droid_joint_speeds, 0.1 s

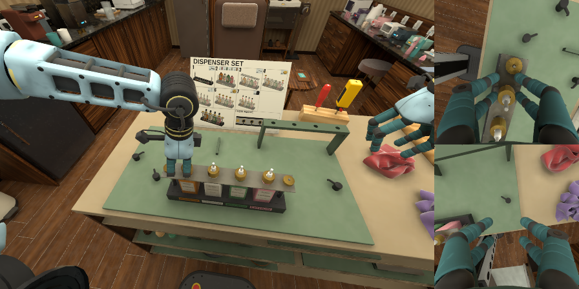R joints 133 68 -117 101 -73 101 -49, 441 -352 258, 0 0 -100, -16 -99 0, 43, tips 18 -30 131, 19 30 131, -19 30 131, -19 -30 131. L joints 129 36 -121 120 -67 80 85, 378 145 163, -3 15 -99, 97 23 0, 23, tips 19 20 130, 19 -19 130, -19 -22 131, -19 22 131. Torso joints 698. Base. Camera 132 9 546, 66 9 -74, 13 -99 0

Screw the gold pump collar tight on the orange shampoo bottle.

[0.00, 0.00, 0.00, 0.00, 0.00, 0.00, 0.00, 0.61, 0.000, 0.000, 0.000, 0.000, 0.000, 0.000, 0.000, 0.000, 0.000, 0.000, 0.000, 0.000, -0.13, 0.13, 0.16, 0.11, -0.36, 0.01, -1.60, 1.00, 0.000, -0.059, -0.027, 0.000, 0.093, -0.053, 0.000, 0.091, -0.052, 0.000, -0.092, -0.054, 0.000, 0.000, 0.000, 0.00]
